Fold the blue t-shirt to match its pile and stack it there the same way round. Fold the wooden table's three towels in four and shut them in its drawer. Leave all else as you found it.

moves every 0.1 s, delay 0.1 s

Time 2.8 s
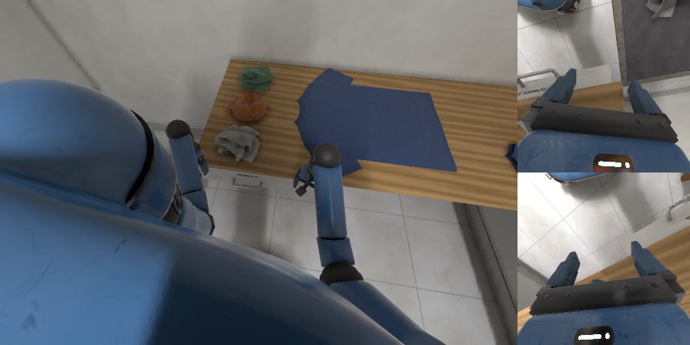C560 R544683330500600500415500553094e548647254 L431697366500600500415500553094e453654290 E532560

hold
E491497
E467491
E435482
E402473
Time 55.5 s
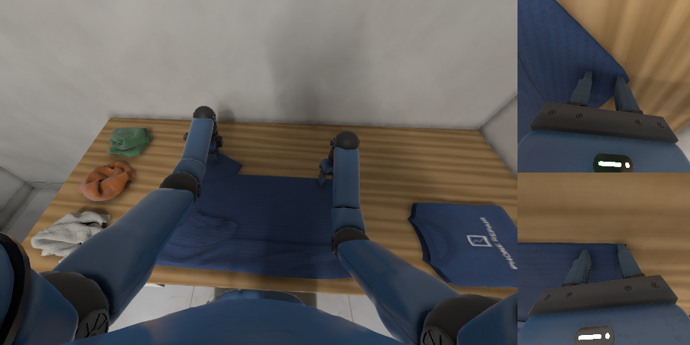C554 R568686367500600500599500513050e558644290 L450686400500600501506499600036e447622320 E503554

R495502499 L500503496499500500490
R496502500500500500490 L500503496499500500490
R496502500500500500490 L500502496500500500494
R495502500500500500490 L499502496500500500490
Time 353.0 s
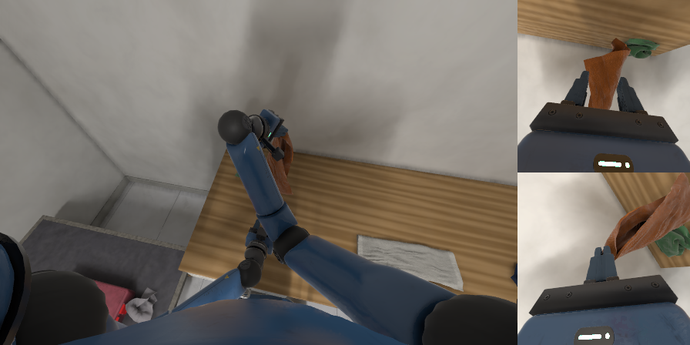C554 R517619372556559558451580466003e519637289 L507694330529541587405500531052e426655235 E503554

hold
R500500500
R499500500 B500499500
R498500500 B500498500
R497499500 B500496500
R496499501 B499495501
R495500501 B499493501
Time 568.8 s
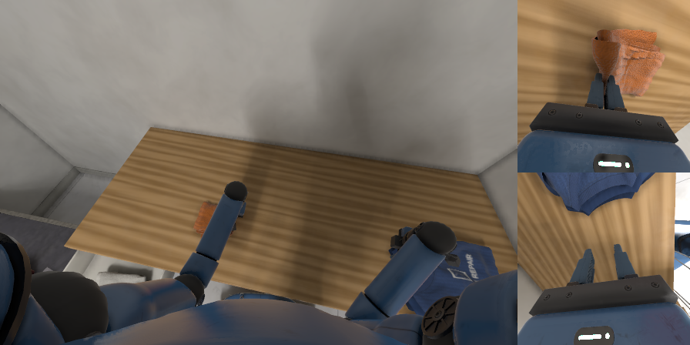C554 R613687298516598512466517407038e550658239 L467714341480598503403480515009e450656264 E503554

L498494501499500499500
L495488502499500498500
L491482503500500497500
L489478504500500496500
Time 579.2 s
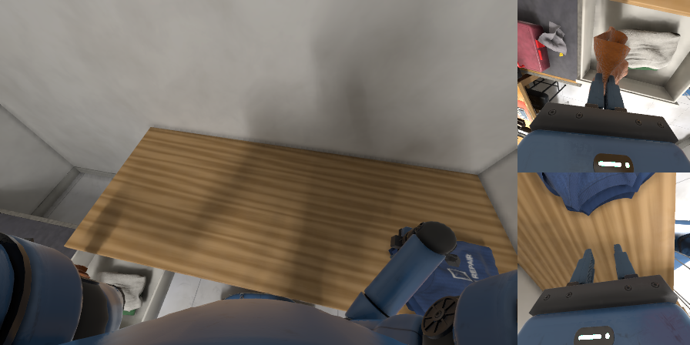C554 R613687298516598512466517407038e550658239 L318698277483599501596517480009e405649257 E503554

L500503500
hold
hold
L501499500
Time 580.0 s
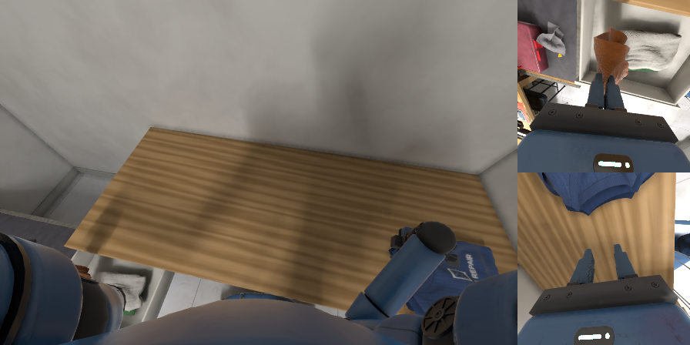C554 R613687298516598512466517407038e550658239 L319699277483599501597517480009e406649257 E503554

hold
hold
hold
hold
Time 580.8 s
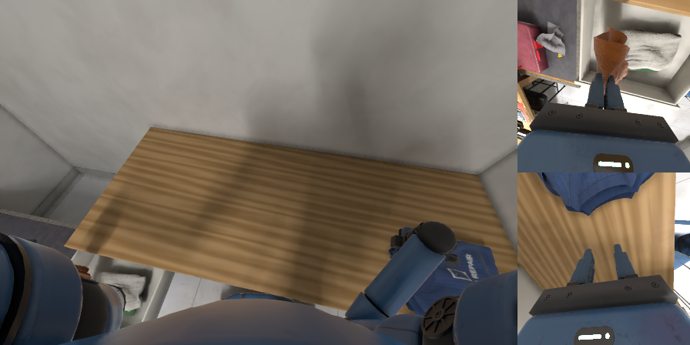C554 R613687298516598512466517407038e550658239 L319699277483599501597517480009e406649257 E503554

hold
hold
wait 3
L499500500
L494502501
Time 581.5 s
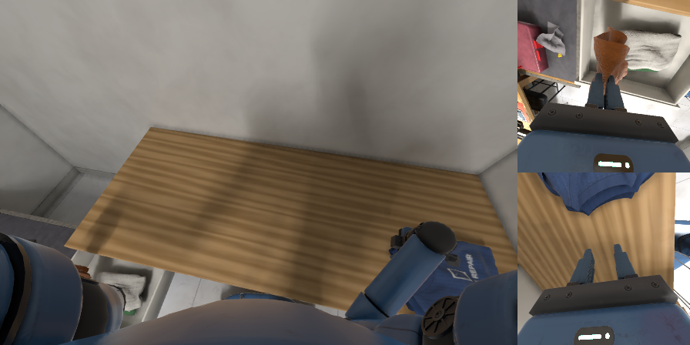C554 R613687298516598512466517407038e550658239 L318699277483599501597517480009e406649257 E503554

L488504502500498501500
L483506503501497502500
L482509504501496502500
L486512503501495502500
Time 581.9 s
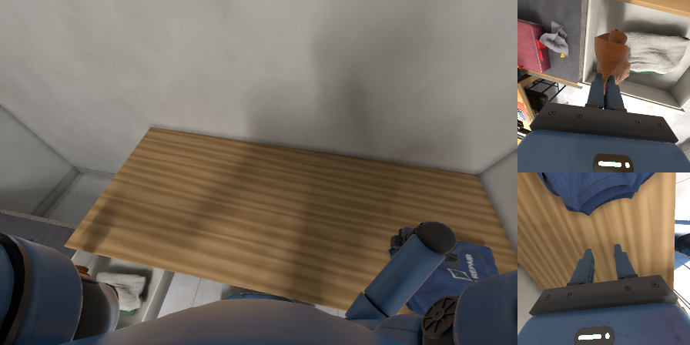C554 R613687298516598512466517407038e550658239 L313702278482598502597518483009e402647258 E503554

L492514502501495502500
L500516500501495502500
L508517499502494502500
L514514499501495502500
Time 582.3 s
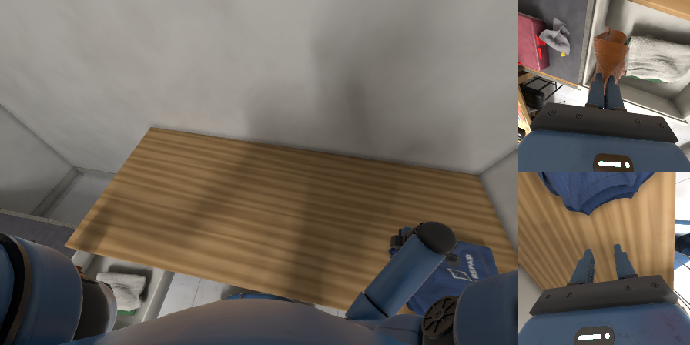C554 R613687298516598512466517407038e550658239 L311709279480598501597520490009e400646259 E503554

L517509499500498502500
L521506498
L522506498
L522507498501499501500
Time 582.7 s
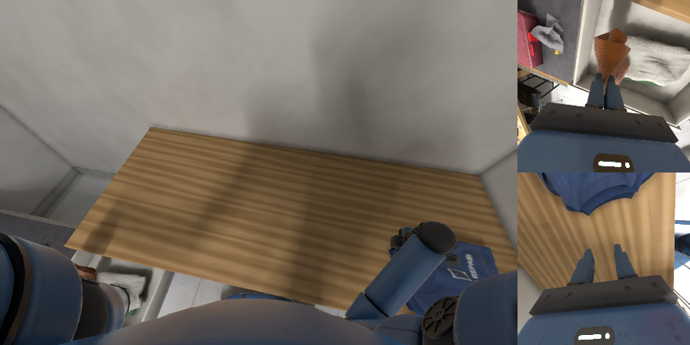C554 R613687298516598512466517407038e550658239 L319713278478597501597523492009e408650257 E503554

L521507498
L520509499500500501500
L519510499500500501500
L519511498500499502500
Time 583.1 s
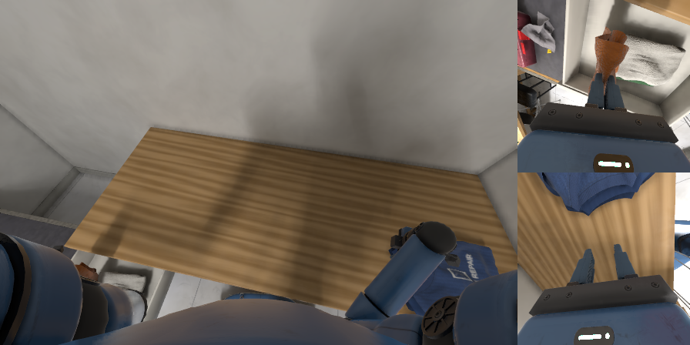C554 R613687298516598512466517407038e550658239 L328717278476597502597524492009e417654255 E503554

L518511498
L517512499500500502500
L516513499501500502500
L516515499501499502500
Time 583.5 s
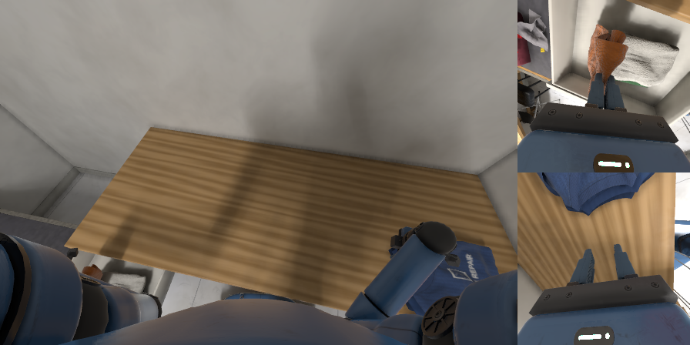C554 R613687298516598512466517407038e550658239 L336722277474597502596526492009e426656253 E503554

L515516499500499502500
L515516499500500503500
L515515499
L515515498500500503500
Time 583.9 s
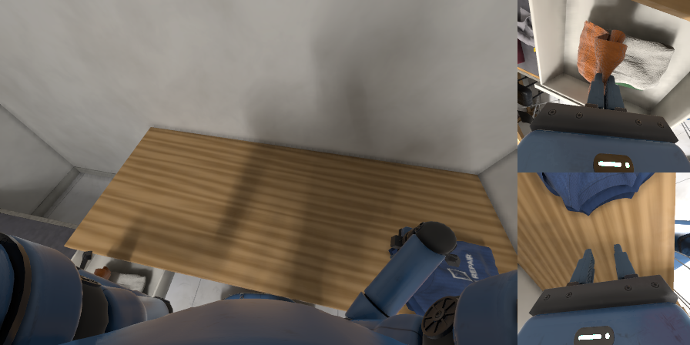C554 R613687298516598512466517407038e550658239 L343729277471596502595529493009e433657251 E503554

L514515498500500503500
L515516499501500503500
L515516499501499503500
L513515499
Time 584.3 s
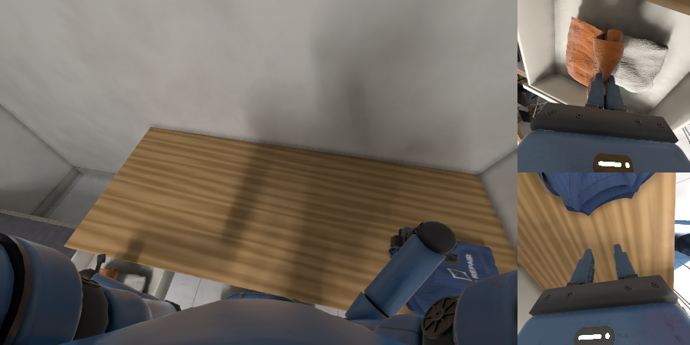C554 R613687298516598512466517407038e550658239 L349736276468595503594532493009e440658249 E503554

L512514499500500502500
L509511499500500502500
L507508499500500502500
hold
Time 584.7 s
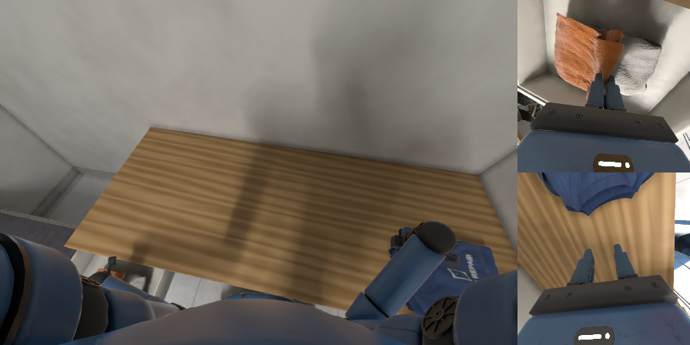C554 R613687298516598512466517407038e550658239 L354742276465594503593535493009e444658248 E503554

L501501500
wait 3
L500499500
hold
hold
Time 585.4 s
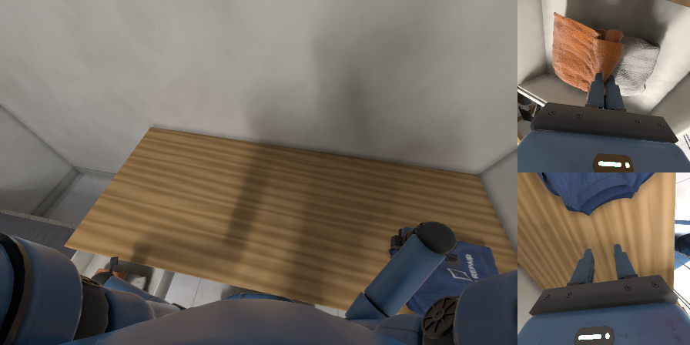C554 R613687298516598512466517407038e550658239 L354742276465594503593535493009e444658247 E503554

L502501500
L504504500500500502500
L507507499500500503500
L509509499
L510509499501500502500
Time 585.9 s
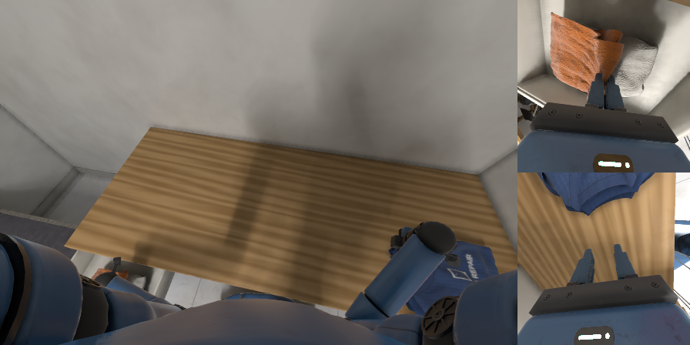C554 R613687298516598512466517407038e550658239 L356744276463593503593537492009e446658247 E503554

L510509499501500503500
L510510499
L510510499500499502500
L508508499
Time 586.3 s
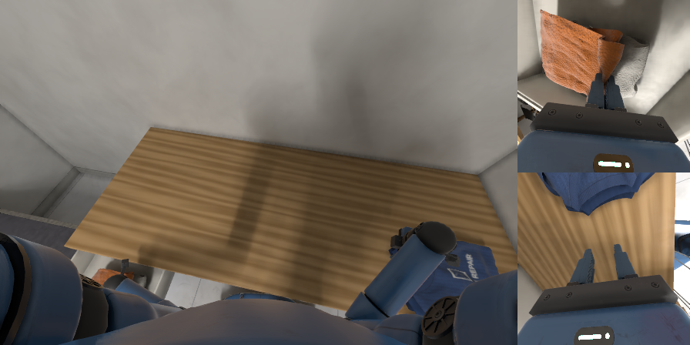C554 R613687298516598512466517407038e550658239 L360748275460592503591540493009e449658245 E503554

L505505500500500501500
L502502500
hold
hold
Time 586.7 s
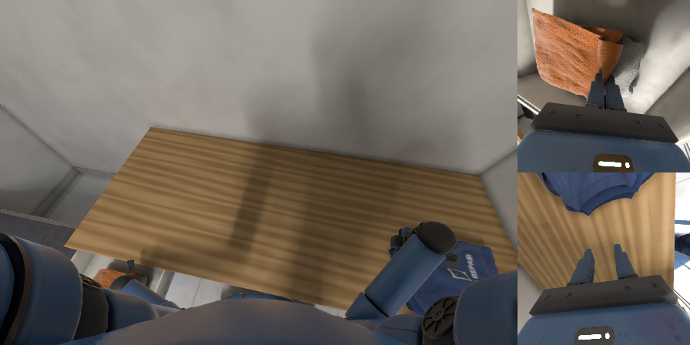C554 R613687298516598512466517407038e550658239 L363751275459591503591541493009e450658245 E503554

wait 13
L501500500
L503503500500500499500
L504505499500500498515
L503504499
hold
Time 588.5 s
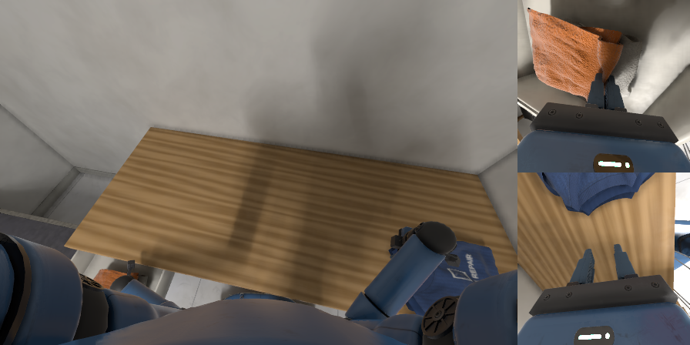C554 R613687298516598512466517407038e550658239 L364752275461592503592539493009e450658245 E503554

hold
hold
hold
L501499500500500499500
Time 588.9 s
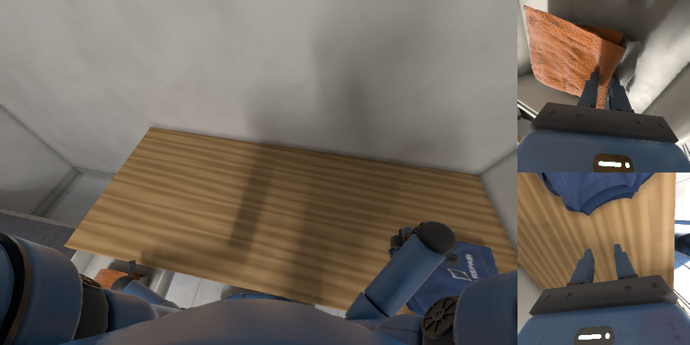C554 R613687298516598512466517407038e550658239 L364753275461592503592539493024e450658245 E503554

L506499500500500497500
L511498499500500494500
L514497499499500492500
L515495499499500491503
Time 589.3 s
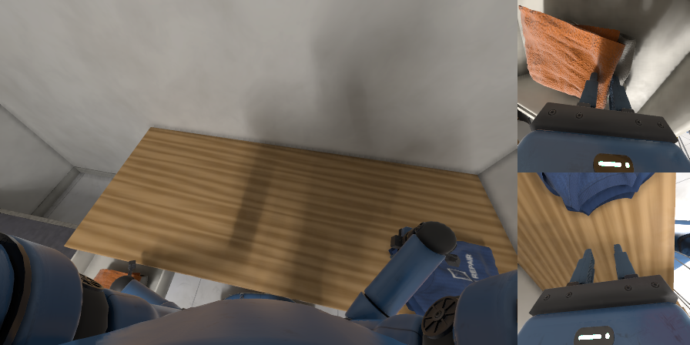C554 R613687298516598512466517407038e550658239 L366752275465594503593535493024e451658244 E503554

L513491499499500490500
L509486499500500490504
L503480500500500491500
L498475500499500491503
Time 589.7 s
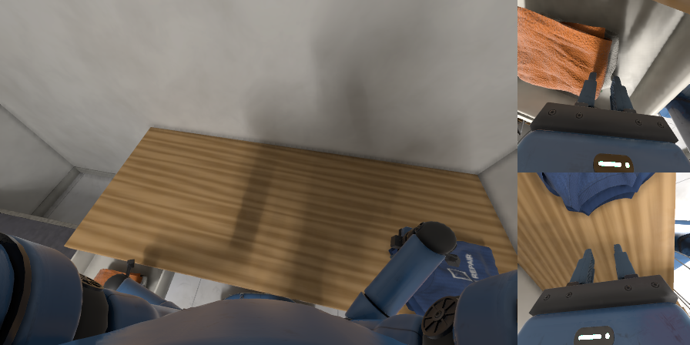C554 R613687298516598512466517407038e550658239 L372748274479598502597521492028e451658244 E503554

L490470501499500492500
L482467501499500493500
L475467501499500494500
L471468502500500495504
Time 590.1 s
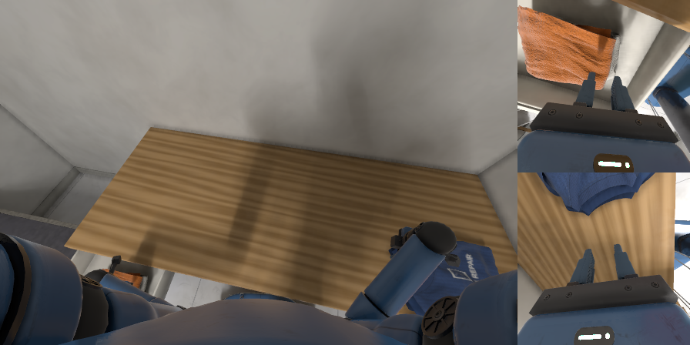C554 R613687298516598512466517407038e550658239 L368735275491600501599509492031e446658247 E503554

L470471502500501497500
L471475502499503497500
L477481502499505498500
L482486501500506499500
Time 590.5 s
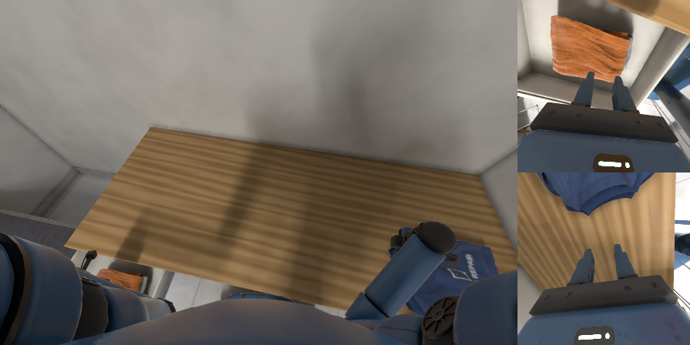C554 R613687298516598512466517407038e550658239 L355722276497600500599503490035e433657251 E503554

L491492501500504499500
hold
L500500500
hold
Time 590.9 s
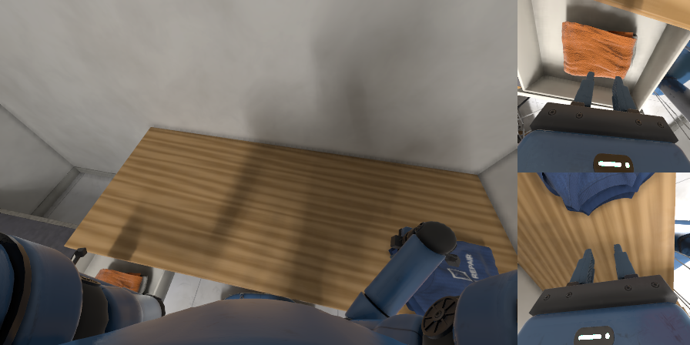C554 R613687298516598512466517407038e550658239 L351719276498600500599502484035e428657252 E503554

hold
B501503507
B502510519
B504518533
B505525545
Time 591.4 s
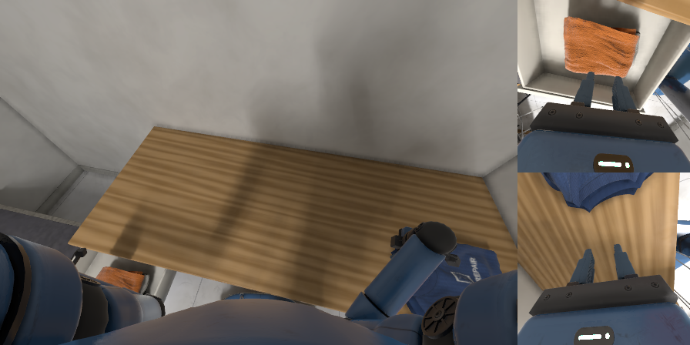C554 R612687298516598513466517407038e548658240 L350718276498600500599502484035e426657253 E503554

B506530555
B507535563
B507538569
B507539573
